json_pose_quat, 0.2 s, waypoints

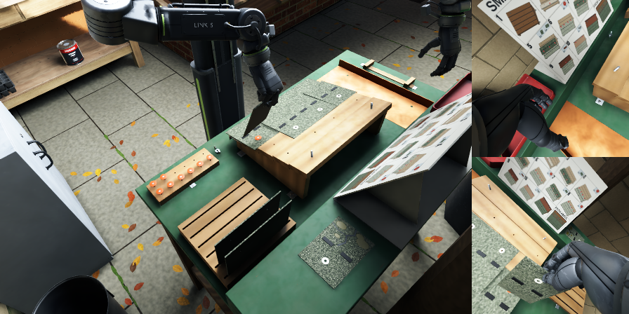R 422 -218 1083, -26 -1 -97, 97 0 -26, 0, tips 12 35 104, 20 43 105, 6 45 105, -8 36 47, -18 35 43. L 616 280 1036, -34 0 -94, -88 34 32, 60, tips 12 -3 105, 18 -75 105, 3 -76 105, -10 -76 102, -23 -76 91. Base. Camera 892 -677 1625, -53 38 -76, 65 75 -8
{"right": {"position": [0.422, -0.218, 1.083], "rotation": [0.088, -0.702, -0.700, 0.095], "gripper": 0.000, "thumb": [0.012, 0.035, 0.104], "index": [0.020, 0.043, 0.105], "middle": [0.006, 0.045, 0.105], "ring": [-0.008, 0.036, 0.047], "little": [-0.018, 0.035, 0.043]}, "left": {"position": [0.616, 0.280, 1.036], "rotation": [0.141, 0.565, -0.807, -0.101], "gripper": 0.060, "thumb": [0.012, -0.003, 0.105], "index": [0.018, -0.075, 0.105], "middle": [0.003, -0.076, 0.105], "ring": [-0.010, -0.076, 0.102], "little": [-0.023, -0.076, 0.091]}, "base": [0.000, 0.000, 0.000]}

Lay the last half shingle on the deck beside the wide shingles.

{"right": {"position": [0.411, -0.208, 1.055], "rotation": [0.158, -0.689, -0.688, 0.162], "thumb": [0.019, 0.068, 0.084], "index": [0.015, 0.026, 0.096], "middle": [0.004, 0.029, 0.095], "ring": [-0.008, 0.035, 0.048]}, "left": {"thumb": [0.013, -0.004, 0.105], "little": [-0.023, -0.078, 0.091]}}
